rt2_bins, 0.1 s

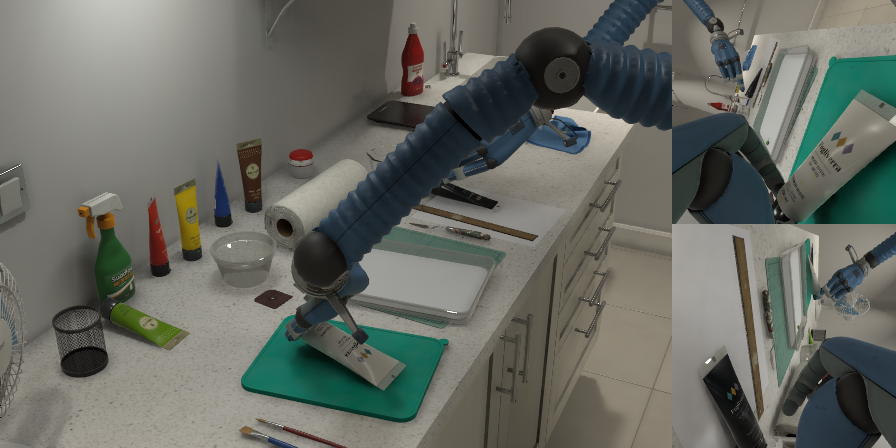R 812 -176 78, 82 0 -57, -1 100 0, 40, tips 27 29 198, 27 121 200, 11 70 119, -18 64 107. L 807 521 64, 59 -7 -80, 9 100 -1, 18, tips 27 -44 198, 28 -104 200, 11 -72 101, -19 -69 90. Camera 106 1664 938, 43 -78 -45, -88 -47 -2

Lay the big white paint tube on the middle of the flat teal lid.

0 128 128 128 128 128 128 188 128 128 128 128 128 128 128 128 128 128 128 128 128 128 127 128 128 128 250 128 128 128 128 128 128 128 128 128 128 128 128
